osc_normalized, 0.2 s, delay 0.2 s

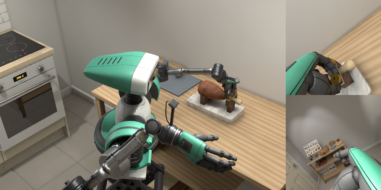R 347 -399 534, 88 28 -38, 34 -94 8, 96, tips 15 -12 123, 21 106 124, 4 106 125, -13 107 122, -28 104 102. L 485 443 156, 0 0 -100, -63 -77 -1, 22, tips 15 -28 124, 23 -65 125, 6 -66 126, -10 -40 66, -21 -39 60. Base. Camera 213 -1267 1325, -10 82 -56, 100 7 -6

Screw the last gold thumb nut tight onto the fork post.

[0.000, 0.000, 0.000, 0.000, 0.000, 0.000, -1.00, 0.000, 0.000, 0.000, 0.000, 0.000, 0.000, 0.000, 0.000, 0.000, 0.000, 0.000, 0.000, 0.000, 0.000, 0.000, -0.002, -0.001, 0.001, 0.003, 0.008, -0.596, 0.92, 0.000, -0.016, -0.007, -0.002, 0.014, -0.005, 0.000, 0.007, -0.004, 0.000, -0.002, -0.011, 0.005, -0.004, -0.008, 0.000, 0.000, 0.000]
